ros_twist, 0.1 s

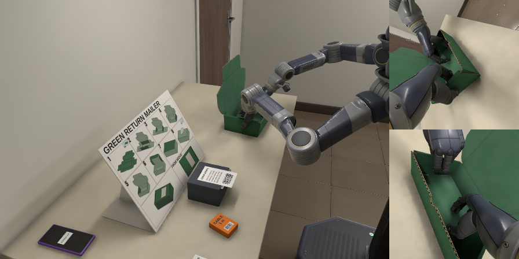R 558 -76 17, 1 1 -100, 81 59 1, 35, tips 14 23 123, 23 73 125, 6 73 125, -10 41 64, -21 39 58. L 570 88 41, 35 4 -94, -1 100 5, 3, tips 15 -39 122, 24 -57 124, 6 -57 122, -10 -43 56, -22 -42 51. Base. Camera 202 1236 742, 40 -76 -51, -89 -46 -2

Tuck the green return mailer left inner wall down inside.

right_twist: {linear: {x: -0.005, y: 0.000, z: 0.003}, angular: {x: 0.00, y: 0.00, z: 0.00}}
right_gripper: {position: 0.038}
right_thumb: {thumb_x: 0.000, thumb_y: 0.000, thumb_z: 0.000}
right_index: {index_x: 0.000, index_y: 0.000, index_z: 0.000}
right_middle: {middle_x: 0.000, middle_y: 0.000, middle_z: 0.000}
right_ring: {ring_x: 0.000, ring_y: 0.000, ring_z: 0.000}
right_little: {little_x: 0.000, little_y: 0.000, little_z: 0.000}
left_twist: {linear: {x: -0.005, y: 0.004, z: -0.028}, angular: {x: 0.06, y: 0.00, z: 0.01}}
left_gripper: {position: 0.001}
left_thumb: {thumb_x: 0.008, thumb_y: 0.021, thumb_z: 0.010}
left_index: {index_x: 0.000, index_y: 0.000, index_z: 0.000}
left_middle: {middle_x: 0.000, middle_y: -0.018, middle_z: 0.012}
left_ring: {ring_x: 0.000, ring_y: 0.000, ring_z: 0.000}
left_little: {little_x: 0.000, little_y: 0.000, little_z: 0.000}
cmd_vel: {linear: {x: 0.000, y: 0.000}, angular: {z: 0.00}}
